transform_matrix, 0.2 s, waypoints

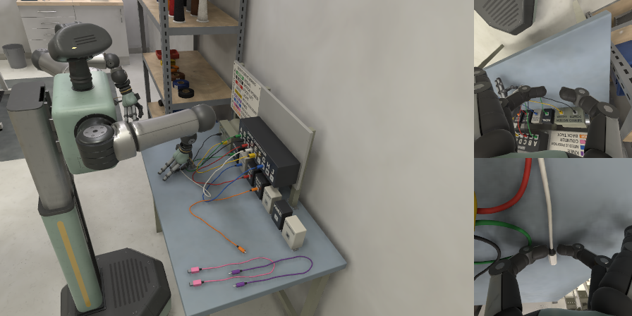R 399 150 3, -15 21 -97, -93 -35 7, 11, tips 0 -16 129, 23 102 129, 0 13 131, -23 101 131. L 266 442 154, 28 -27 -92, 52 85 -9, 18, tips 0 19 129, 23 -101 131, 0 -17 130, -23 -96 135. Base. Camera 99 -1102 1020, 36 73 -59, 92 -39 8
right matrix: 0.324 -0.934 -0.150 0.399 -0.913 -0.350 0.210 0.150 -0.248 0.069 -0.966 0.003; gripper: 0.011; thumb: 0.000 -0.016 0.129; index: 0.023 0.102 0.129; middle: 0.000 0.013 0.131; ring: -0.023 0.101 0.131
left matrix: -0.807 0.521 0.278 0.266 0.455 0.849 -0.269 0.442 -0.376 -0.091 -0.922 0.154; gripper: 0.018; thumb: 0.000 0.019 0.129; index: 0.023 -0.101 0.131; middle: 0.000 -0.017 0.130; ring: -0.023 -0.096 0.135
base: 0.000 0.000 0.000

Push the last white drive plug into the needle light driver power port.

right matrix: 0.320 -0.936 -0.144 0.398 -0.915 -0.345 0.208 0.150 -0.245 0.065 -0.967 0.002; gripper: 0.000; thumb: 0.000 -0.010 0.129; index: 0.023 0.103 0.129; middle: 0.000 0.005 0.131; ring: -0.023 0.102 0.129
left matrix: -0.807 0.521 0.278 0.266 0.455 0.849 -0.269 0.441 -0.377 -0.090 -0.922 0.154; thumb: 0.000 0.018 0.128; index: 0.023 -0.103 0.128; middle: 0.000 -0.017 0.131; ring: -0.023 -0.101 0.131
base: 0.000 0.000 -0.001
